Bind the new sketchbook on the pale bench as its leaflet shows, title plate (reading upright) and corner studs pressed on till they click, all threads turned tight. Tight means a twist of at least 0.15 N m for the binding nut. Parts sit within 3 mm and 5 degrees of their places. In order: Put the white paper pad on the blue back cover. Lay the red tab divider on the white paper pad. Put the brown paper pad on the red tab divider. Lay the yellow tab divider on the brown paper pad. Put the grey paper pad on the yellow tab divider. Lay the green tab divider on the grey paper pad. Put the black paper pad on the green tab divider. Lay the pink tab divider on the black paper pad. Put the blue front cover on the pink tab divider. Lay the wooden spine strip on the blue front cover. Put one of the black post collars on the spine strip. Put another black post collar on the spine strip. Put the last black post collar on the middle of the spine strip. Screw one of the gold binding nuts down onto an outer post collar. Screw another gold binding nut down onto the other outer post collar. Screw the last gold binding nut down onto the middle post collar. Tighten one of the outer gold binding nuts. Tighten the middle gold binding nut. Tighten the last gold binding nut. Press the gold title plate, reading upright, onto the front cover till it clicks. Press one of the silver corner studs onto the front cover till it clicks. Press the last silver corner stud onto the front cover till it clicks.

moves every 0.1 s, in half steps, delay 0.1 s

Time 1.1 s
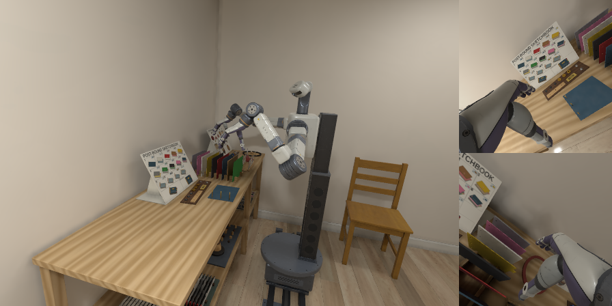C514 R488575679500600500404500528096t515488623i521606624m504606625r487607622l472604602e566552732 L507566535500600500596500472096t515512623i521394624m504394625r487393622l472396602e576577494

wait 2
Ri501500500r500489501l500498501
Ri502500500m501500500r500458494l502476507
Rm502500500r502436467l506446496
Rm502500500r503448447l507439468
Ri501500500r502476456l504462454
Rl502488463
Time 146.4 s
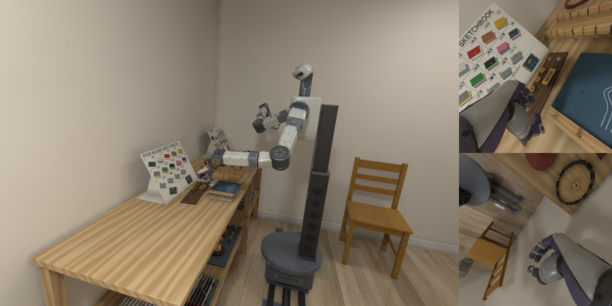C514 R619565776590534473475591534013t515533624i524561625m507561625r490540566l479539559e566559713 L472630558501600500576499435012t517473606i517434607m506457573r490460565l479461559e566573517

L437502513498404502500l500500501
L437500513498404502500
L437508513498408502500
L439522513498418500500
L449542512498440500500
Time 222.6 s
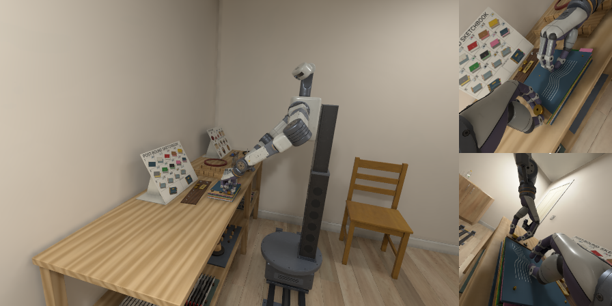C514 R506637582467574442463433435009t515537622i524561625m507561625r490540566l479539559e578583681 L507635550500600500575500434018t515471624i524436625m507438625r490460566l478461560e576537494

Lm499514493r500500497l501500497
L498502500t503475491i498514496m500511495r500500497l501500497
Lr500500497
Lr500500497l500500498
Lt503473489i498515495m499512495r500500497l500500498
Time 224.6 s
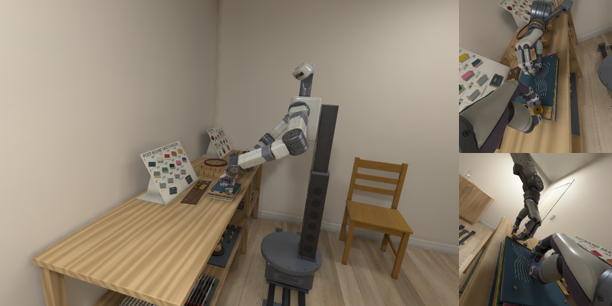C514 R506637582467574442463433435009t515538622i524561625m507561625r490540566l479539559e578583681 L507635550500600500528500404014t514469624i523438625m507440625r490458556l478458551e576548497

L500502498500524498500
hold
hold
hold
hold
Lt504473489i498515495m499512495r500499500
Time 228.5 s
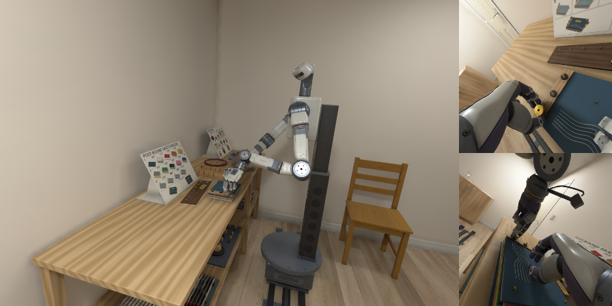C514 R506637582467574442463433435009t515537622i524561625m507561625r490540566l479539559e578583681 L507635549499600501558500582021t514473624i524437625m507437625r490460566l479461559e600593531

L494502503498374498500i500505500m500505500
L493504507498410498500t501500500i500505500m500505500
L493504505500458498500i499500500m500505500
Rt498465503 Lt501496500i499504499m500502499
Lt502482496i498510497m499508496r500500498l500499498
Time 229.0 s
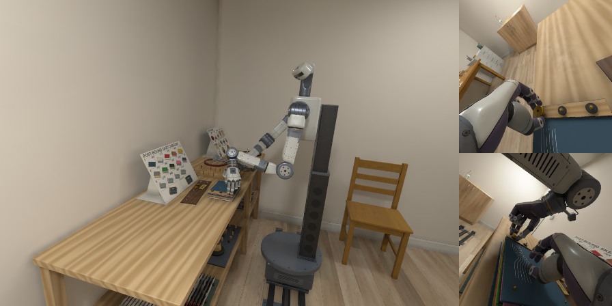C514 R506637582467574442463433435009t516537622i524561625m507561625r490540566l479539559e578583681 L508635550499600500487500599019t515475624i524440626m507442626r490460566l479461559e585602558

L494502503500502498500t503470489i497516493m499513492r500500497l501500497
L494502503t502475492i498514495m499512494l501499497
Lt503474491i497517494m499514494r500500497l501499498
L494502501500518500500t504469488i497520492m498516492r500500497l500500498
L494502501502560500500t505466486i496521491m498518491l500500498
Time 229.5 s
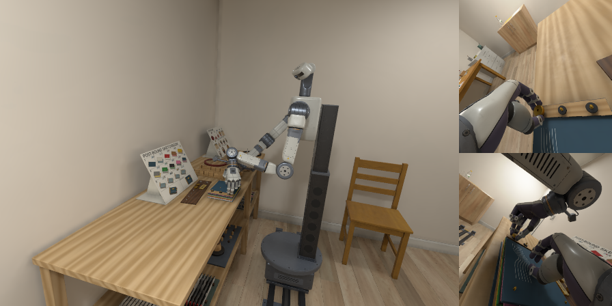C514 R507637582467574442463433435009t515537622i524561625m507561625r490540566l479539559e578583681 L508635550500600499488500599015t514472624i524441626m507443625r490460562l479460556e584602558

L494502501502600500500m499517491r500500497l500500498
L496502501500618500500l500499498
L496502501500622500500t503466485r500499497l500499498e568446369
Rt499466503 L496502503500622500500
L496502503502620500500e536404357
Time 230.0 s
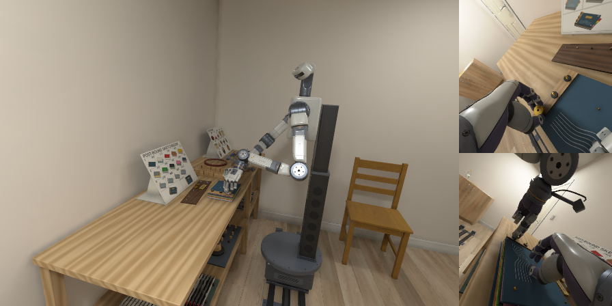C514 R507637582467574442463433435009t515537622i524561625m507561625r490540566l479539559e578583681 L507635550500600499567501574013t516471624i526442626m507443625r491460558l479459553e598596536

Rt500466504 L498502502502620500500i494520491r499499499l500499498
L498502502502618498500
Rt500467504 L498504502502614498500e448346378
L500504502502606498500t503468486m498518490r500498499e423344402
L500502502502582500500e428376438
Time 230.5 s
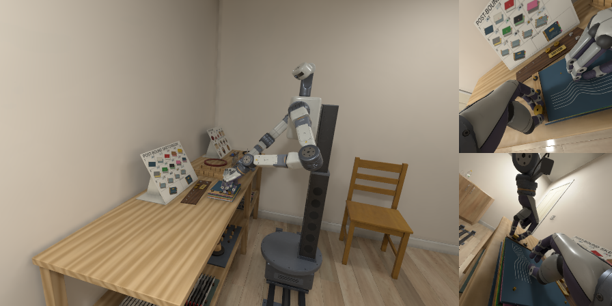C514 R506637582467574442463433435010t515537622i524561625m507561625r490540566l479539559e578583681 L507635550500600499599500483013t515470624i528443625m507442626r490459557l478458551e598567504

L500502502502558500500e443416468
L500502502502544500500e445432482
L500504502502542498500e431424488
L498504500502540498500
L497502496500540498500
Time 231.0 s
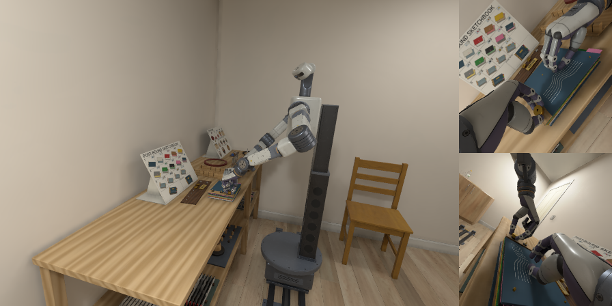C514 R506637582467575442463433435010t516537622i524561625m507561625r490540566l479539559e578583682 L507635551499600500579500439013t515471624i527443625m507442625r490457556l478458551e582543494

Rt499468504 L497502494500540498500t505466485i493519491
L497502494500540498500e503520504
Rt498468504 L497502496500540498500e523548505
R499528504 L497502496500540500500i489519491
L497502496500542500500
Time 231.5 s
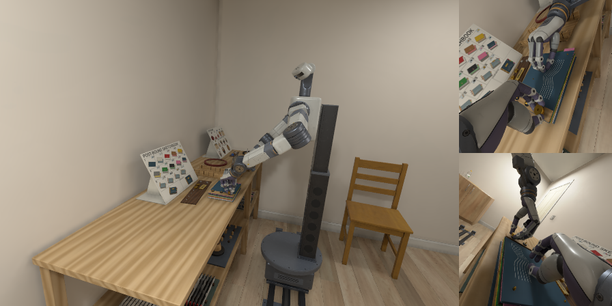C514 R507637582467574442463433435009t516537622i524561625m507561625r490540566l479539559e578583682 L507635550500600500555500417011t516470624i530445625m507442625r490457556l478458551e576540495

L497502496500558500500
Rt497467503 L495504497500586498500
L495504497500610498500
Rt497466503 L495504497500620498500
L495504495498622500500t502467486i492522489m498516492
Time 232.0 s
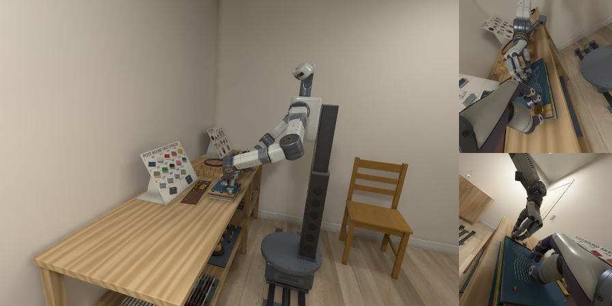C514 R507637582467574442463433435009t516537622i524561625m507561625r490540566l479539559e578583681 L508635551500600501492501400012t518470624i527442626m507443625r490457556l478458551e574555501

L495504495498624500500
L495504495498622500500t501483494i495512495m500508496
Rt497467504 L493502495498622498500t500501500i500500501m502500500
L496504499500472498500t499503500i500498500m502497500
Lt498505500i500497499m501495500
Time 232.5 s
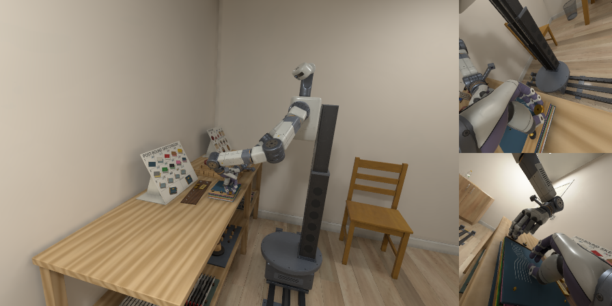C514 R507637582467574442463433435009t516537622i524561625m507561625r490540566l479539559e578583681 L508635551500600501413500451015t520471624i528440627m505443625r490457556l478458551e557564515

Lt498506500i500492498m501489500r500501502l500501501
Lt498505500i498491499m501490500r500500504l501502505
Rt497467503 Lt498501501i497494500m500494500r500501504l500501504
Lt498495500i496505500m500504500r500502508l501502508
Lt499494500i498504500m500505500
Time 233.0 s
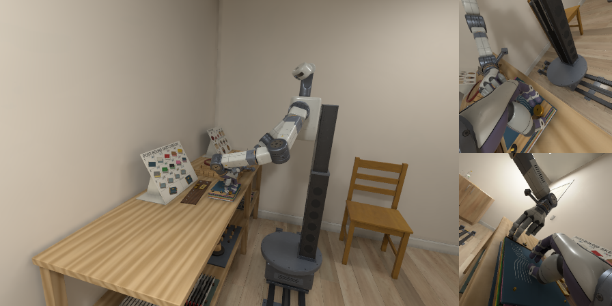C514 R507637582467574442463433435009t516537622i524561625m507561625r490540566l479539559e578583681 L508635551500600501437501422031t516477624i525431625m506432625r490458560l478460555e562563511

Lt499494500i499505500m500505500
Lt500496500i500504500m500505500l500500501
L496502499500500500500t500501500i500504500m500505500
Li500499500m500505500
Rt497467504 Lt501491498i499504499m500503498
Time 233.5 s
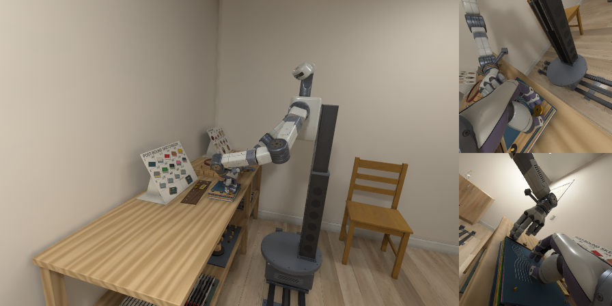C514 R507637582467574442463433435009t515537622i524561625m507561625r490540566l479539559e578583681 L508635551500600501437501422019t515473624i524438626m507439626r490460566l479461560e562563511

Lt502477493i498511496m499509495r500500497l501499498
Lt503473491i498513496m499511494l501500497
Li498513495m499512494r500500497l501500497
Lt502484495i499509497m500508496r500500499l500500499
Lt500497499i500502499m500502499r500500501l500500501
Lt500502500i500498500m500498500r500500502
Lt500503500i500496500m500496500l500500502
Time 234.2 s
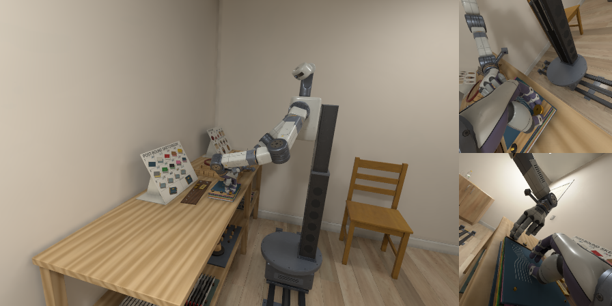C514 R507637582467574442463433435009t515537622i524561625m507561625r490540566l479539559e578583681 L508635551500600501437501422016t515470624i524438625m506440625r490460563l479461557e562563511

hold
hold
Rt498466503 Li500499500m500497500
Li500499500m500497500r500500501
hold
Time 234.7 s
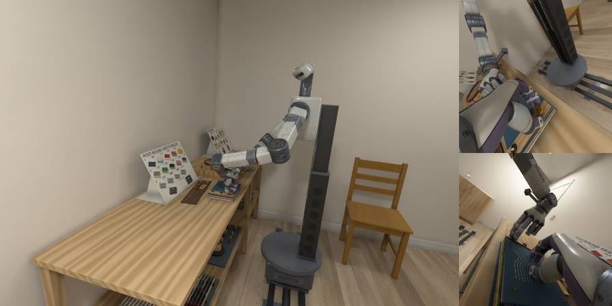C514 R507637582467574442463433435009t515537622i524561625m507561625r490540566l479539559e578583681 L508635551500600501437501422023t515473624i524434625m506435625r490460564l479461559e562563511

Lr500500501
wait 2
L496502499500472500500
L493502497498432500500
L495502495498404498500e557466451
Rt497467504 L497502496500398498500t500499500i500502500m500501500
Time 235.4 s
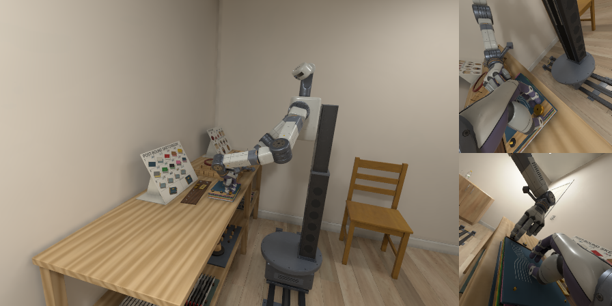C514 R507637582467574442463433435009t516537622i524561625m507561625r490540566l479539559e578583681 L507635551499600500454500411025t515473624i524433625m506433625r490460565l479461559e565562508

L498502498500424500500t500496500i500504500m500504500
L496502501500462500500i500504500
Lt500496500i500499500m500504500
Lt500501500m500504500
Lm500504500
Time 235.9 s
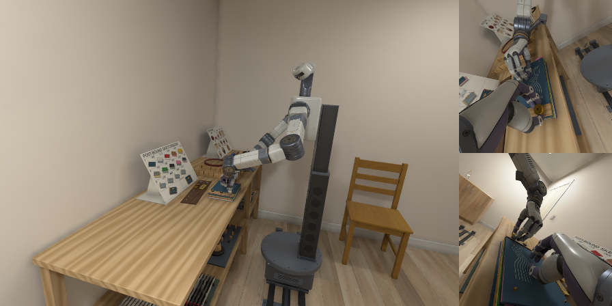C514 R507637582467574442463433435009t515537622i524561625m507561625r490540566l479539559e578583681 L507635550500600499504499400019t515471624i524435625m506437625r490460565l479461559e574555501

Lm500504500
Lt501492498i499504499m500503499
Lt502482495i499509498m499506497r500500497l500500498
Lt502482495i499509498m499507496l501500497
Lt502481494i499508498m499508496r500500497
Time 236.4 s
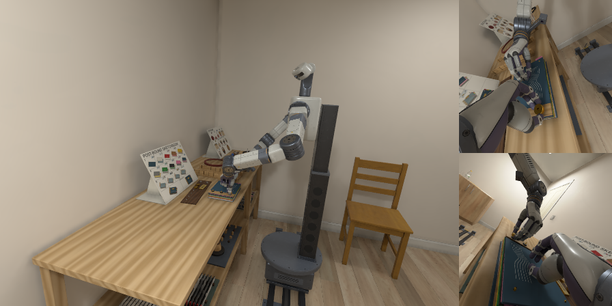C514 R507637582467574442463433435009t516537622i524561625m507561625r490540566l479539559e578583681 L507635550500600499503499400016t515469624i524436625m506440625r490460564l479461558e574555501

Lt502478492i498511496m500510495r500500497l501499497
Lt503475491i498512496m500511495r500500497
Lt503473489i498514495m500512494l500500498
Lt504469486i498515494m499513493r500500497l500500498
Lt504466484i498517494m499515493l500500498
L500502500502504500500m499515492r500499498l500499498
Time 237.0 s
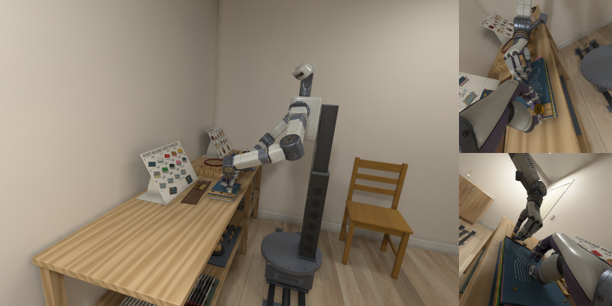C514 R507637582467574442463433435009t516537622i524561625m507561625r490540566l479539559e578583681 L507635550500600499503499400014t515468624i524437625m506441624r491460560l479460554e574555501

L500502500502514500500r499499498
L500502500500524500500i497518493l500499499
L500502500500528500500
L500502500500530500500m500514493r500498499l500499499
L500502500500530498500
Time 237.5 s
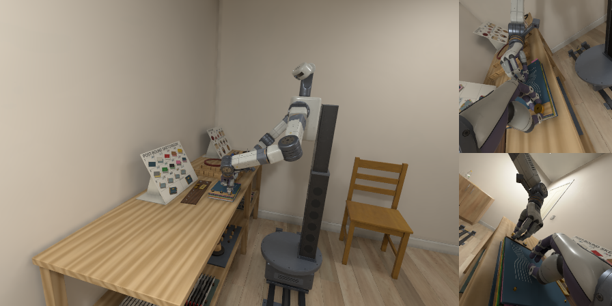C514 R507637582467574442463433435009t516537622i524561625m507561625r490540566l479539559e578583682 L507635550499600500491500400013t515467623i524436625m505442624r490459557l478459552e572557503

L500502500500530498500
L500502500500530498500
L500502500500530500500
L500502498500532500500
L500502498500530498500
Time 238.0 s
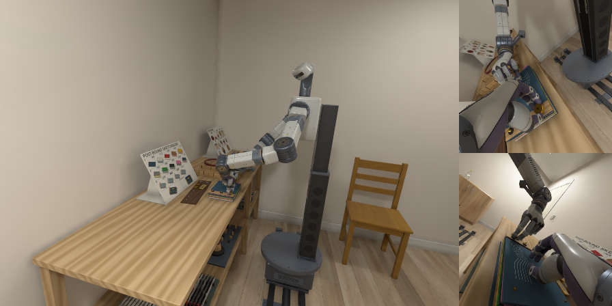C514 R507637582467574442463433435009t516537622i524561625m507561625r490540566l479539559e578583682 L507635550500600500467500406013t514468624i524436625m505442624r490457556l478458551e568560506

L500502498500530498500
L500502498500530498500
Rt497468504 L500502498500532500500
L500502498500528500500
hold
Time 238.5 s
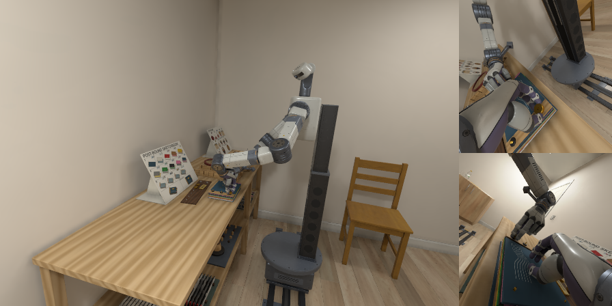C514 R507637582467574442463433435009t516537622i524561625m507561625r490540566l479539559e578583681 L507635551500600500445500417013t514467623i524436625m505442624r490457556l478458551e563562510

Rt497467504 L499502496500506498500
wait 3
Rt497466503 Lt503474489i497514495m500510495
Lt501491498i499505499m500504499
Rt497465503 Lt500501500i500499500m500499500
Lt500503500i501497500m500497500
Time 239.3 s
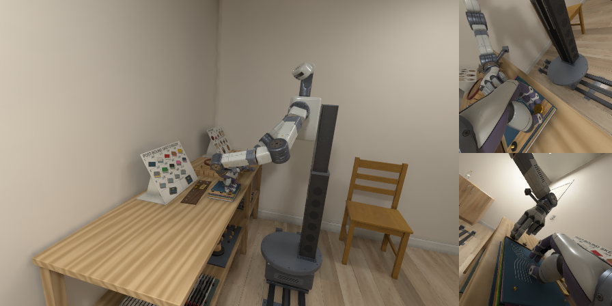C514 R507637582467574442463433435009t516538622i524561625m507561625r490540566l479539559e578583682 L507635551500600500439500421014t514468624i523436625m505441624r490457556l478458551e562563511

Lt500503500i501496500m500496500
hold
Li500499500
Rt497465503 Li500503500
Lm500500499
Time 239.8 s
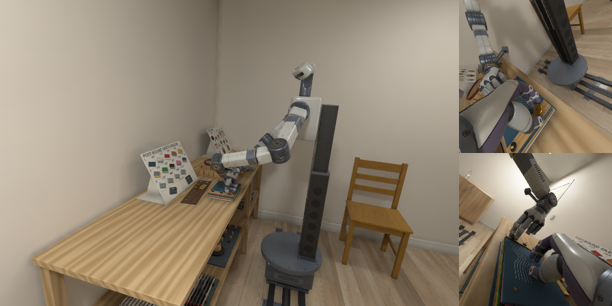C514 R507637582467574442463433435009t516537622i524561625m507561625r490540566l479539559e578583681 L508635550500600500439500421022t514472624i524432625m505436625r490457556l478458551e562563511

Li500502500
hold
hold
L498504498500452500500
Rt496465503 L498504498500404500500e561466449
L501504496500374500500
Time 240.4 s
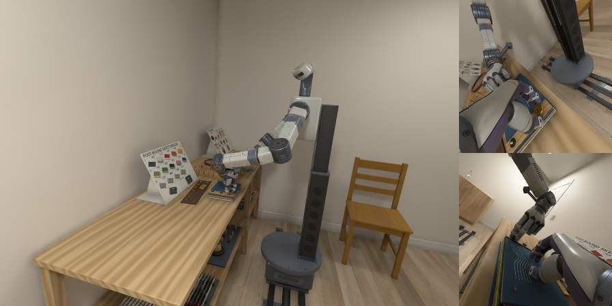C514 R507637582467574442463433435009t516537622i524561625m507561625r490540566l479539559e578583681 L508635550500600500454500411021t514472624i524434625m505436624r490457556l478458551e563562510

L498502498500380500500t501496500i499504500m501502501r500502510l501503509
L496500501502420500500m501498501
Rt497465503 L494500501502464500500i499502500
Lt501495499i499503499m500503499l500500502
Lt502480493i498510497m500510496r500500498l500499498
